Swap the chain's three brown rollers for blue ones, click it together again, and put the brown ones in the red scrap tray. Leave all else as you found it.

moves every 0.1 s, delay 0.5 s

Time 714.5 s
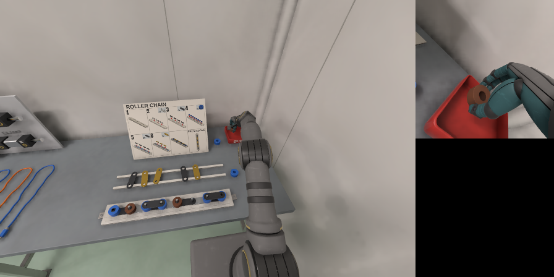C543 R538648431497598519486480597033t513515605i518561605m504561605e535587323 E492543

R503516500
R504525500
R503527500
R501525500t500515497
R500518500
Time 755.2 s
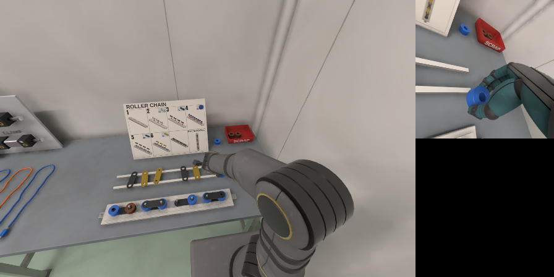C543 R514646349500600500552500585032t513514605i518559605m503559605e531549272 E492543

R461501465499490501500
R471503475499492500500
R480505484500493500500
R489504493
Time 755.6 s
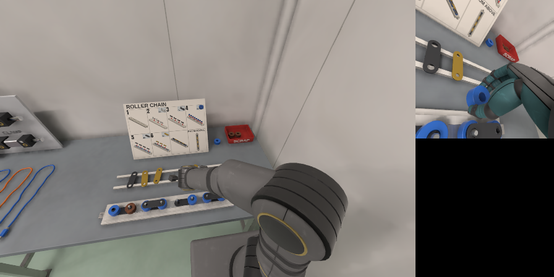C543 R490646335501600501535499594032t513514605i518559605m503559605e528549269 E492543

hold
hold
R501499501499500501500
hold
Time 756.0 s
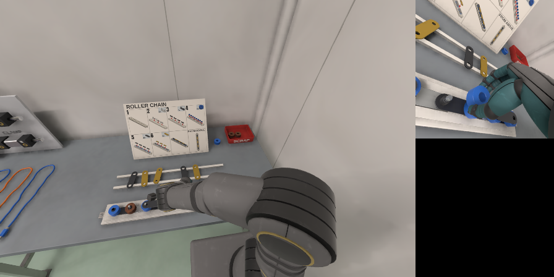C543 R477646324500600500524500597032t513514605i518559605m503559605e526549268 E492543

hold
R494501502
R488503503
R485507503
